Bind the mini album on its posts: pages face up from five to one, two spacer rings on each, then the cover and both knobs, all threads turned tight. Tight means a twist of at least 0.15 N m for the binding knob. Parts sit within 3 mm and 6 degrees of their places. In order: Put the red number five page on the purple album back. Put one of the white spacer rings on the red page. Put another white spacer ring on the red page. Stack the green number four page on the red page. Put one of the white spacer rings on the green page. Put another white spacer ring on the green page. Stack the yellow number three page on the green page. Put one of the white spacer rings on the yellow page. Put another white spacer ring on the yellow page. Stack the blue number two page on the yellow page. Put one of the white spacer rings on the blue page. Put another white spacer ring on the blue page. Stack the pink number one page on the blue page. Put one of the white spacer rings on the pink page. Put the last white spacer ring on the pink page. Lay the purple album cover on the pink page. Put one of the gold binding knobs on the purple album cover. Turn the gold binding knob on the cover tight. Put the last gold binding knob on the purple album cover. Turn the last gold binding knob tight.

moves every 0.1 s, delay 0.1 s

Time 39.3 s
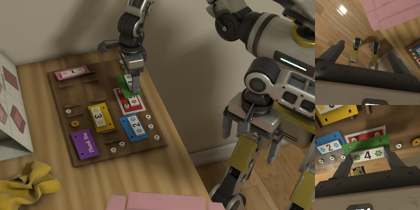C544 R485776560499600500469499595079e518672602 L558730452500600500423500563110e623691426

R500516500
R500519500
R500520500
R500518500
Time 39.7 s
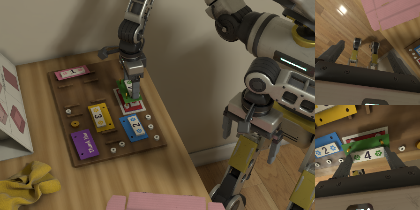C544 R485783560499600500469500595079e513675600 L558730452500600500423500564110e623691426

R500512500
R500506500500501500510
R500502500
R500501500500500500500
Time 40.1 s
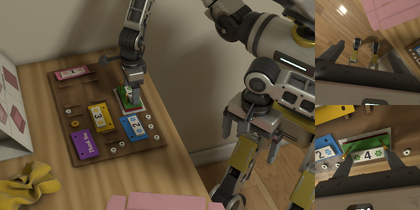C544 R485787560499600500469500595089e511677599 L558730452500600500423500564110e623691426

hold
hold
hold
R500495500
R501490498
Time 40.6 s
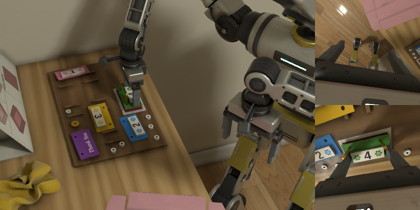C544 R485787560499600500469500595089e511677600 L558730452500600500423500564110e623691426

R505486492
R511486484
R518491473
R523497464500500499500
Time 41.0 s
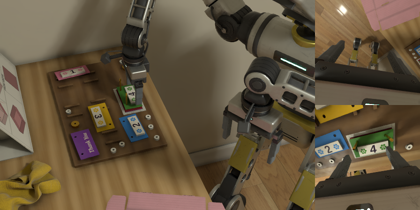C544 R490781553499600500469499595089e512674597 L558730452500600500423500564110e623691426

R524503463
R522506467500500499460
R515507478499500500460
R507507488499500500460
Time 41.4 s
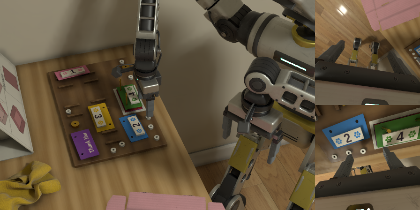C544 R498784539500600500469500595049e505676589 L558731451500600500423500564110e623691426

R502504495499500500477
hold
R500500500
hold
hold
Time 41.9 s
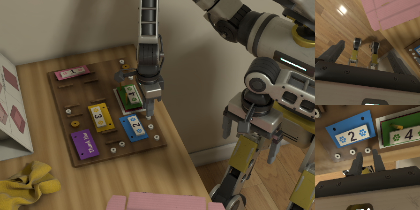C544 R499785538500600500469500595026e504677588 L558730452500600500423500564110e623691426

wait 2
R500501500
R500506500
R501510500
R500513500e494505491
R500514500
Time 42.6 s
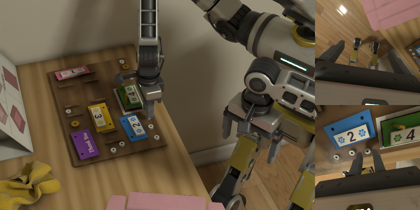C544 R499788538500600500469500595026e502679586 L558731452500600500423500563110e623691426

R500510500
R500505500
R500502500
R500501500
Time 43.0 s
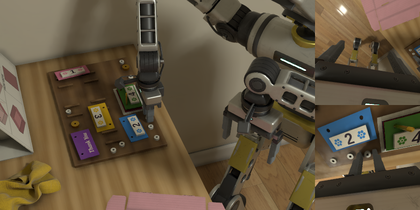C544 R499791538500600500469500595026e501680584 L558730452500600500423500563110e623692426

hold
R500500500500500500487
hold
hold
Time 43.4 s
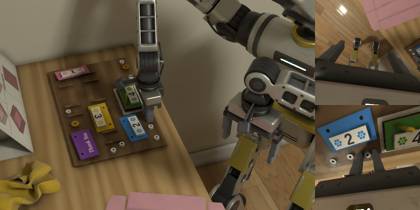C544 R499791538500600500469500595015e501680584 L558730452500600500423500564110e623692426

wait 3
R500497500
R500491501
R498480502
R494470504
